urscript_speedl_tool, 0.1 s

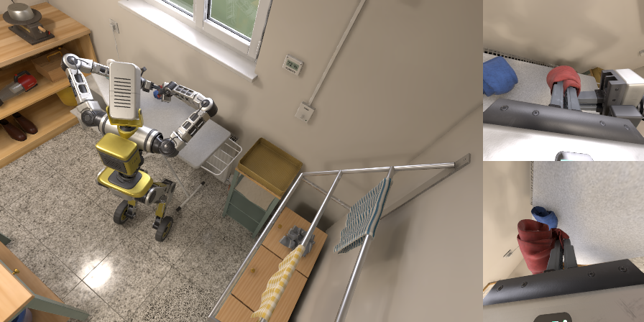R -308 1193 1316, -40 78 48, 5 54 -84, 4. L -314 1165 1349, 86 44 26, 48 -50 -72, 4. Base. Camera 2195, 14 80 58, 98 -18 0

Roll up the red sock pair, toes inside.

speedl(in_tool([0.005, 0.003, -0.002, 0.00, 0.00, 0.00]), a=5) # right
rq_move(254) # right
speedl(in_tool([0.000, 0.000, 0.000, 0.00, 0.00, 0.00]), a=5) # left
rq_move(255) # left
set_base([0.000, 0.000, 0.00])
